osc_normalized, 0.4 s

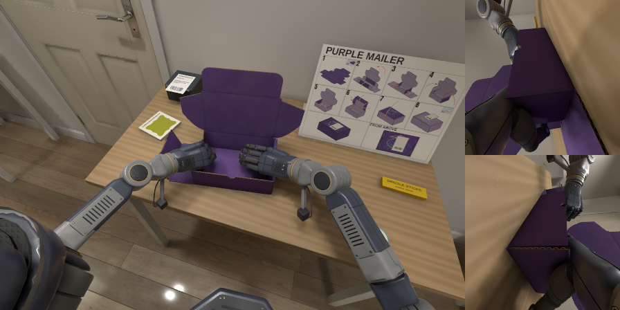R 535 -4 804, 67 12 -73, -5 99 12, 96, tips 15 -36 107, 21 129 108, 4 130 109, -13 130 105, -31 124 85. L 531 198 820, 85 2 -52, -13 98 -18, 0, tips 17 -37 106, 19 -50 108, 7 -45 63, -10 -43 56, -22 -42 51. Base. Head 12 52. Camera 104 17 1385, 60 13 -79, 21 -98 0

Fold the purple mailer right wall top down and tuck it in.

[-0.050, -0.015, 0.242, -0.047, 0.217, 0.002, -1.00, 0.000, 0.082, 0.059, 0.000, -0.121, 0.083, 0.000, -0.107, 0.080, 0.001, -0.109, 0.081, 0.012, -0.085, 0.078, -0.020, 0.030, 0.115, 0.011, 0.093, -0.018, 0.99, -0.047, 0.127, 0.060, -0.030, -0.126, 0.107, 0.000, 0.000, 0.000, 0.000, 0.000, 0.000, 0.000, 0.000, 0.000, 0.000, 0.000, 0.000, 0.000, 0.000]
